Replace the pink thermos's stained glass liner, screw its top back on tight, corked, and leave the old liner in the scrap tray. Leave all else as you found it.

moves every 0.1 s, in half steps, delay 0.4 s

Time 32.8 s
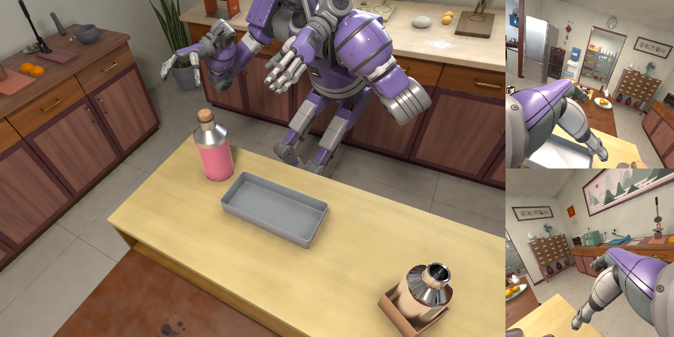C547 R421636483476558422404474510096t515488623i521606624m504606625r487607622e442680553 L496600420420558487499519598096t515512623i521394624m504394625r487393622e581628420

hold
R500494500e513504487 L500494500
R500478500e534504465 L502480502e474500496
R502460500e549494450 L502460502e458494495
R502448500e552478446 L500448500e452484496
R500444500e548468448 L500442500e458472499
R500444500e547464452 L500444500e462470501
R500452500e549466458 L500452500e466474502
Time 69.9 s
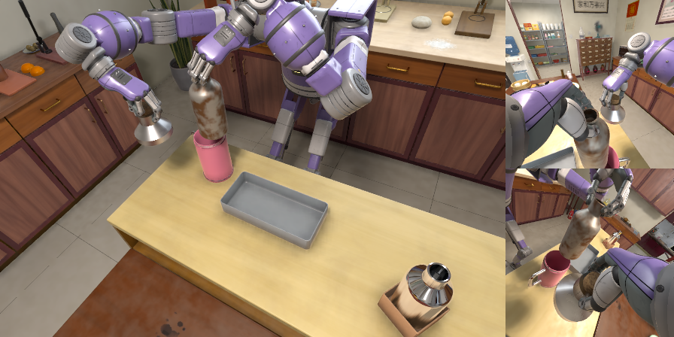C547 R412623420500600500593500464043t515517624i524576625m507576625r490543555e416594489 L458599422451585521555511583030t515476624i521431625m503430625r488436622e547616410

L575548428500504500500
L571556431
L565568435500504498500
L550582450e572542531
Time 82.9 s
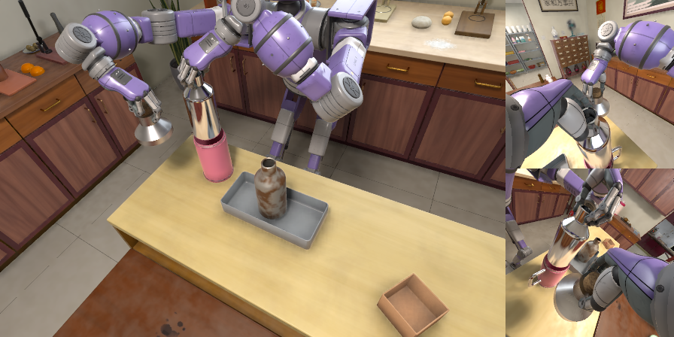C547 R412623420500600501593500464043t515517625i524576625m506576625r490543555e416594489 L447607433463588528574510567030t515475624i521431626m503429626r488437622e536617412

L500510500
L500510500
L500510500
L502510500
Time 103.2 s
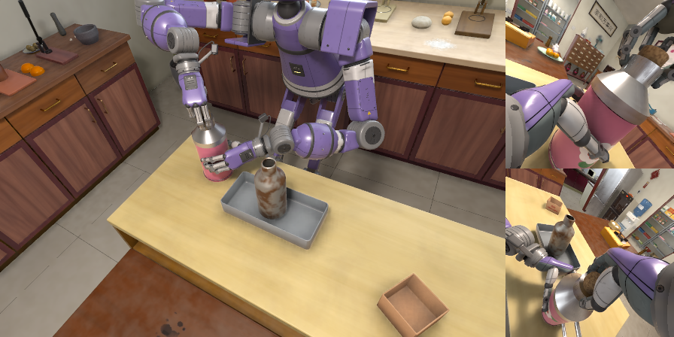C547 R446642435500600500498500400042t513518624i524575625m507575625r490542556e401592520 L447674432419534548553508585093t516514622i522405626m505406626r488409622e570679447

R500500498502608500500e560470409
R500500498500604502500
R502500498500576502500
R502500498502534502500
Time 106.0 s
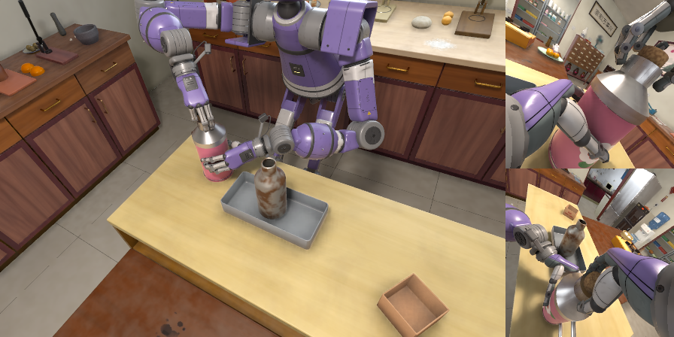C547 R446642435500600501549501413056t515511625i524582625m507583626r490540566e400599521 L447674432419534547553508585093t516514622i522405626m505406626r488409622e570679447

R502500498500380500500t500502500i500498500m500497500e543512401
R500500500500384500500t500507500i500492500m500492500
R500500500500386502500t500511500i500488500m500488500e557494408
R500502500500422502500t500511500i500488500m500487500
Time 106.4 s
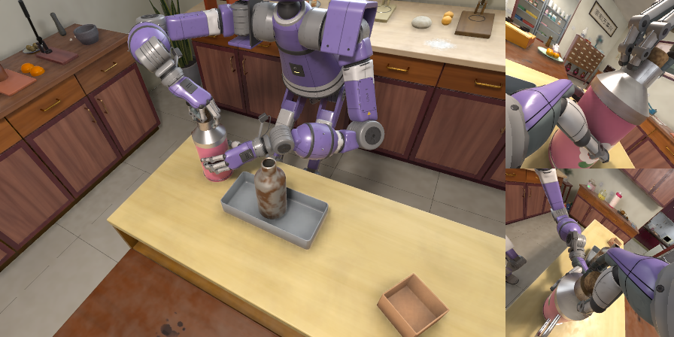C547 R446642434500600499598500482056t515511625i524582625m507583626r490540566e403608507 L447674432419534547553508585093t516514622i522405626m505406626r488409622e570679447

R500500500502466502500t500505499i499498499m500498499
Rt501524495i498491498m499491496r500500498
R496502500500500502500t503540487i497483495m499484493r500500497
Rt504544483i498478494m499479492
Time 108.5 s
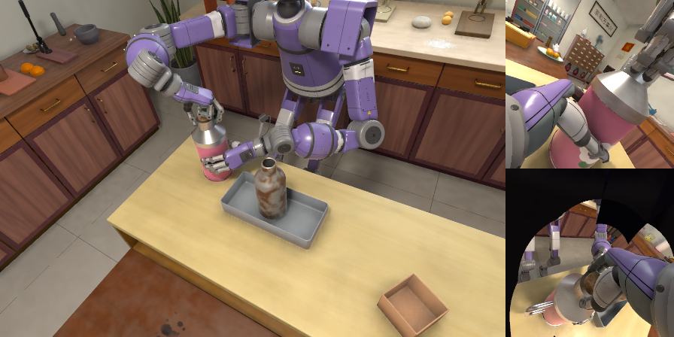C547 R446642435500600500600500503042t513517625i525574625m507575625r490543556e406608500 L447674432419534547553508585093t516514622i522405626m505406626r488409622e570679447

R498506500500576500500
R498506500500576500500e487480547
R498506500500576500500
R498506500500576500500t508545482
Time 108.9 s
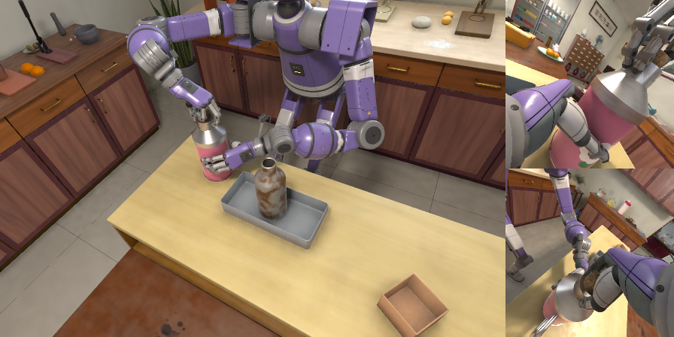C547 R446643435500600500584500446042t514517625i525574625m507575625r490543556e401607512 L447674432419534547553508585093t516514622i522405626m505406626r488409622e570679447

R498506500500576500500
R498506500500576500500e503474508
R500506500500576500500
R500506500500576500500
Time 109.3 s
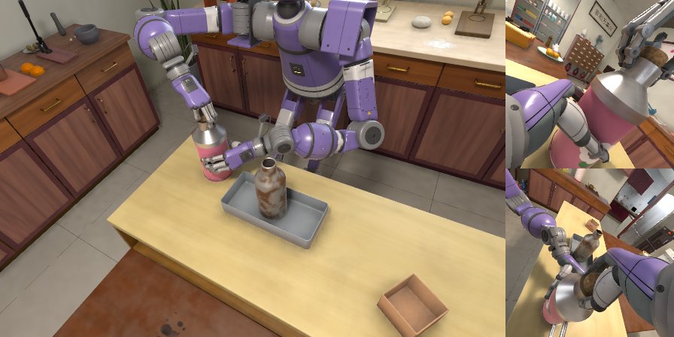C547 R446643434500600500545500411042t515517625i525575625m507575625r490543556e399603520 L447674432419534547553508585093t516514622i522405626m505406626r488409622e570679447

R500506500500576500500
R500506500500576500500e517474459
R500506500500576500500
R500500500500496500500 L500500500
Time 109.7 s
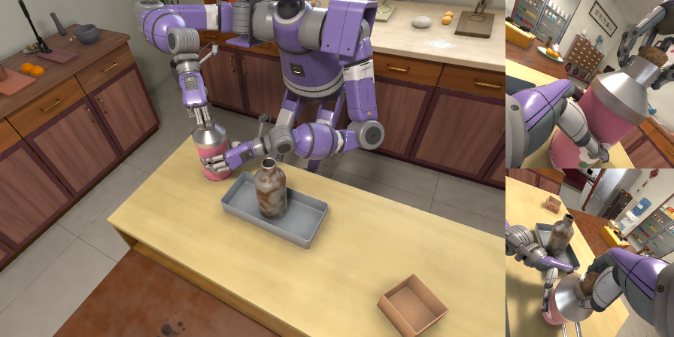C547 R446643435500600500501500400042t515518624i525575625m507575625r490543556e400598519 L447674432419534547553508585093t516514622i522405626m505406626r488409622e570679447

hold
R496502500
R502502500500500500500
hold
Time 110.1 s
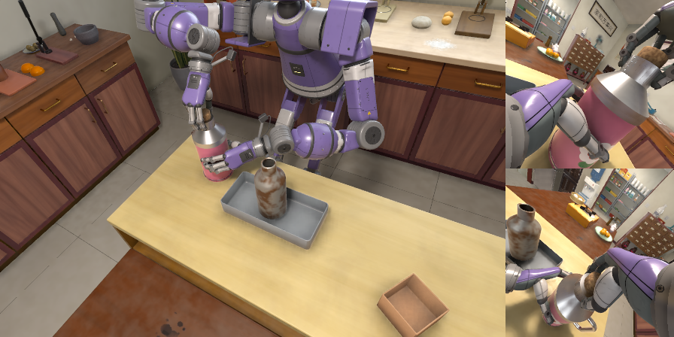C547 R446643434500600500467500406042t512518624i525574625m507575625r490543556e402594514 L447674432419534548553507584093t516514622i522405626m505406626r488409622e570679447

hold
R500504500500504500500
R500506500500510500500
R500506500500514500500
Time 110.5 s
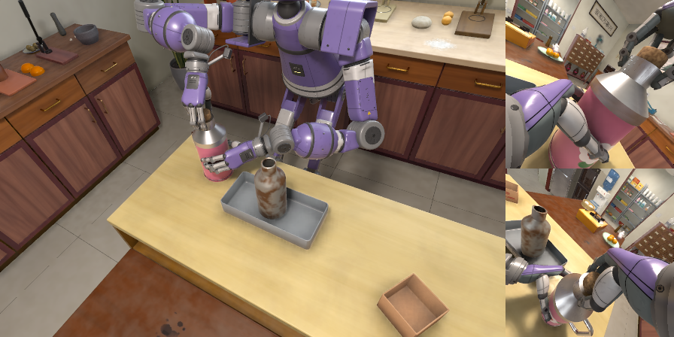C547 R446643434500600500476500403042t517517624i524575625m506574625r490543556e401596516 L447674432419534547553507585093t516514622i522405626m505406626r488409622e570679447

R500506500502516500500
R500506500502516500500
R498506500500516500500
R498506500500516500500
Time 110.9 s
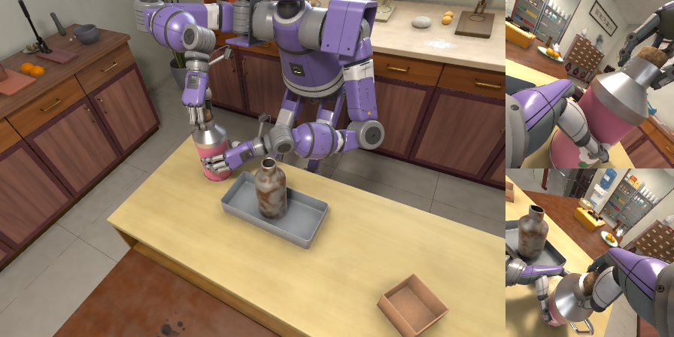C547 R446643435500600499471499404042t515517624i525575625m507574625r490543556e402595515 L447674432419534548553507585093t516514622i522405626m505406626r488409622e570679447

R498506500500518500500
R498506500502516500500
R496506502502512500500t513545483
R496506502502510500500
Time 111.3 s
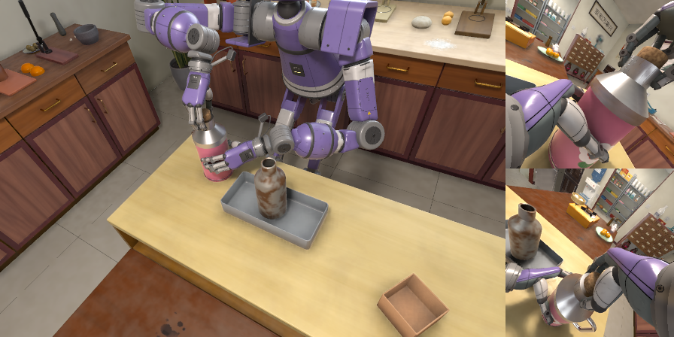C547 R446643434500600499462499407042t512518624i525574625m507575625r490543556e403595513 L447674432419534548553507585093t516514622i522405626m505406626r488409622e570679447

hold
R496506500502508500500t514545482 Lt498469503i498529500m501514500
R496506500500508500500
R498506502500510500500t515546482
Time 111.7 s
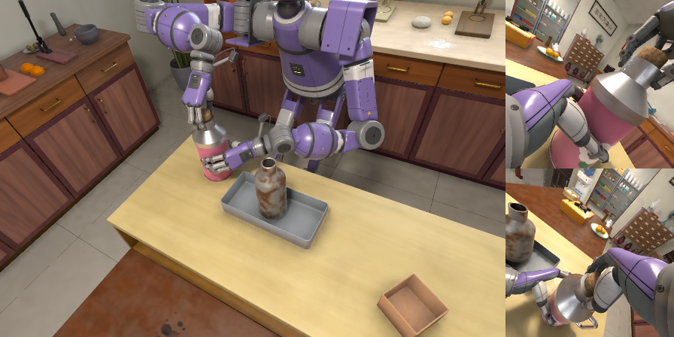C547 R446643434500600500456500410041t510518624i525574625m507575625r490543556e403594511 L447674432419534548553507584093t516514622i522405626m505406626r488409622e570679447

hold
R498506500502508500500
R498506500502510500500
hold
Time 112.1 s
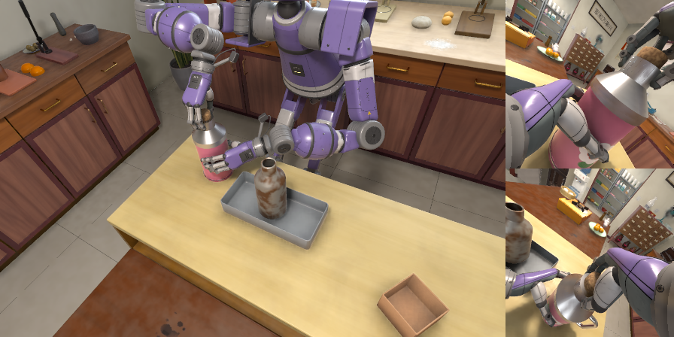C547 R446643434500600499453499412042t512518624i526574625m507575625r490543556e404594511 L447674432419534548553507584093t516514622i521405626m505406626r488409622e570679447

R498506500500508500500t515546481i495476493
R498506502500512498500e506494494
R498506500502516500500
R498506500502516500500
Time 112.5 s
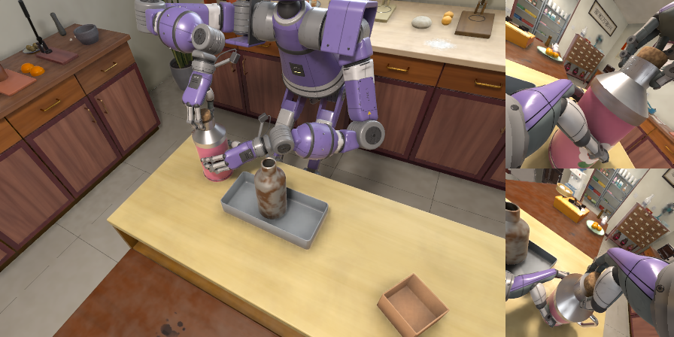C547 R446643434500600500450500413042t512517624i526574625m507575625r490543556e404594510 L447674432419534548553507584093t516514622i521405626m505406626r488409622e570679447

R500500500500496500500 L500500500500500500500
Rt519546481m498476491
hold
hold
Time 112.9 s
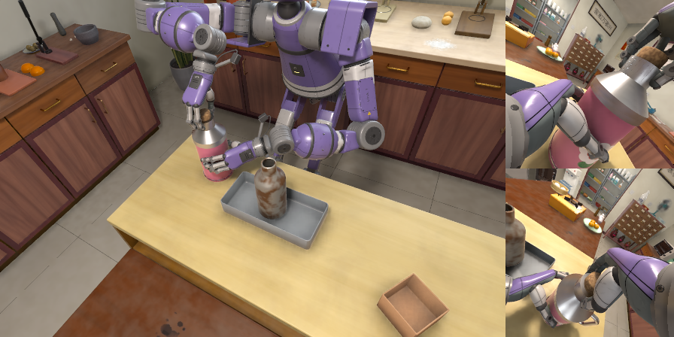C547 R446643434500600500445500416042t510517624i525574625m508575625r490543556e405592508 L447674432419534548554507584093t516514622i521405626m505406626r488409622e570679446

hold
R498500500500490500500t510528493i498487497m499487496
R498500500498476500500t501503500i500499500m500499500
R500500500498480500500t499499500i500501500m500501500
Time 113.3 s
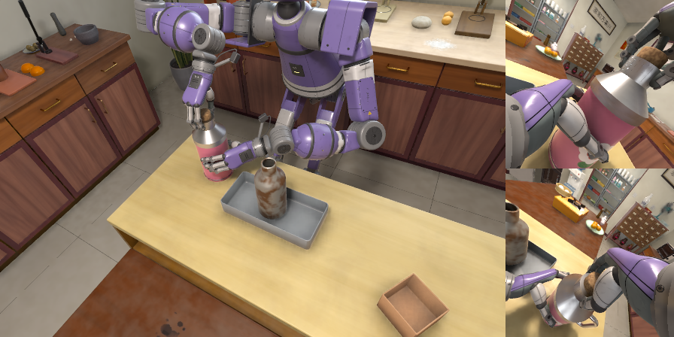C547 R446643435500600500450500413042t513517624i524574625m507575625r490543556e404593510 L447674432420534549555507583093t515514622i521405626m505406627r488409622e570678446

Rt498499500i500501500m500502500 Lt500476504i499522501m500510500r500505500
Rt498499500i500501500m500502500 L500498500t499492502i500507501m500504500r500502500
R500498500t498498500i500502500m501502500 Lt500501500i500499500m500499500r500499500
R500488500498496500500t499493499i500508500m500508500r500499503 Lt500501500i500499500m500499500r500498500
